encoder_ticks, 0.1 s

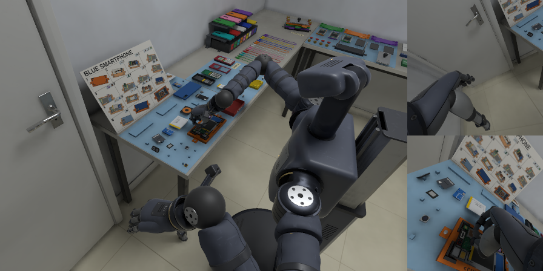R joints 97 47 -99 125 54 -84 93, 499 -164 33, 0 0 -100, 98 -20 0, 0, tips 17 42 105, 19 51 106, 7 46 59, -10 44 54, -22 43 48. L joints 85 100 -47 126 96 -87 29, 365 405 219, 0 0 -100, -100 0 0, 96, tips 15 12 123, 21 -106 124, 4 -106 125, -13 -107 122, -28 -104 102. Torso joints 539. Base. Camera 203 635 800, 23 -68 -69, -93 -37 7
3149,2586,917,3471,2664,1088,3107,0,17,42,105,19,51,106,7,46,59,-10,44,54,-22,43,48,3014,3185,1517,3486,3144,1054,2378,96,15,12,123,21,-106,124,4,-106,125,-13,-107,122,-28,-104,102,539,0,0,2048

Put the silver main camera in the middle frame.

3148,2588,918,3471,2663,1099,3091,0,19,47,99,22,45,101,7,46,60,-10,44,53,-22,43,48,3013,3185,1517,3486,3144,1054,2378,96,15,12,123,21,-106,124,4,-106,125,-13,-107,122,-28,-104,102,539,0,0,2048
